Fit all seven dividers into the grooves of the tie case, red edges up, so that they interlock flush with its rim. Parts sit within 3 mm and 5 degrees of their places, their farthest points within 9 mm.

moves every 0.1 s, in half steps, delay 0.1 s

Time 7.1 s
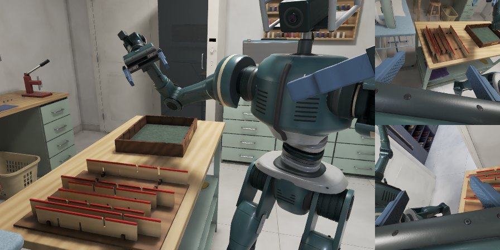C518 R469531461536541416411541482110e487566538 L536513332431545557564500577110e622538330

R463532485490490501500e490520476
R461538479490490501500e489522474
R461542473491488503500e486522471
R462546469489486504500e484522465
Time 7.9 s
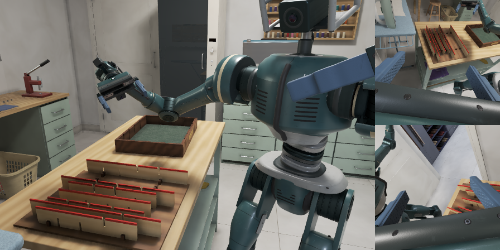C518 R454551448551531420415532459110e481574525 L536513332431545557564500577110e622538330

R485564437493478511500
R491564436493478511500e478506446
R496564434494476513500e478500446
R503562434496474514500e477496444
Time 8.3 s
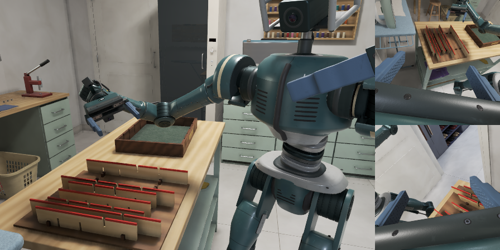C518 R451565434562531428422523442110e476576513 L536513332431545557564500577110e623538330

R506558437497474516500e477492444
R509558440498474518500e478488446
R509554446500474519500e478482448
R509550453500474519500e480480448
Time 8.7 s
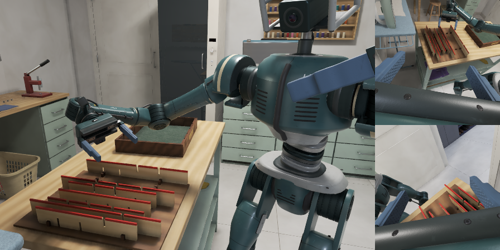C518 R453578421572538442434512426110e471575500 L536513332431545557564500577110e623538330

R509546457501474521500e483476449
R507542464503474520500e483472451
R503536472503474520500e485470456
R499532477503476520500e486468460
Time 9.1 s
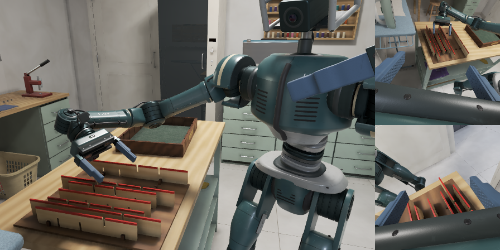C518 R455588412576550458449504414110e467570489 L536513332431545557564500577110e623538330

R497526484505478520500e490470463
R492522490505480520500e491470467
R489518493504482518500e494474470
R489512498503484516500e493476473
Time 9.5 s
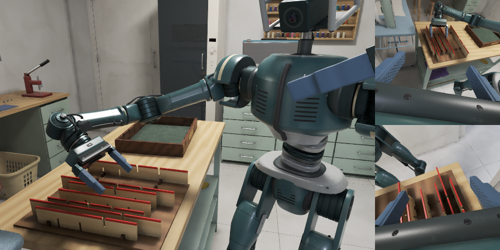C518 R454593409573562472464500407110e465563480 L536513332431545557564500577110e622538330

R489510499503486514500e495478480
R487508500504488511500e497478480
R490504501503492509500e495482485
R492502501503494508500
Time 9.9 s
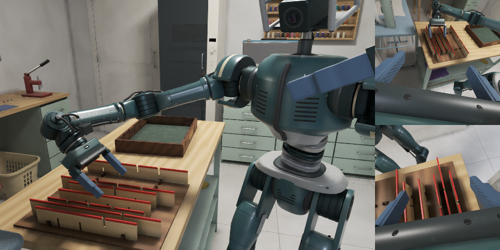C518 R451595409570569482474500403110e464558475 L536513332431545557564500577110e622538330

R494502502502496506500
hold
hold
R499506503501500502460
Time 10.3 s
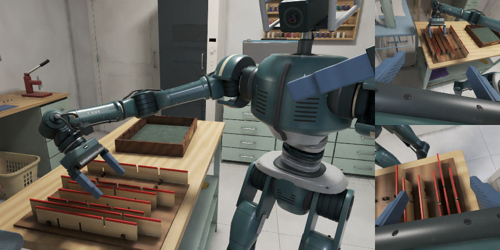C518 R450596409568572484477500403110e463556473 L536513332431545557564500577110e622538330

R498514505501500502460
R498518505501500502460
R498518505499500503460
R498518505499500503460
